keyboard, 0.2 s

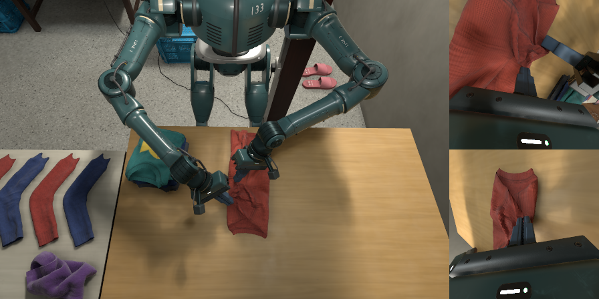R 26 823 215, 59 78 -20, -79 52 -31, 3. L 56 819 290, -40 86 -31, -86 -47 -19, 0. Base. Camera 859, 1 90 43, 100 -2 0

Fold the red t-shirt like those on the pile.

R> x2 L> a2 r2 w7
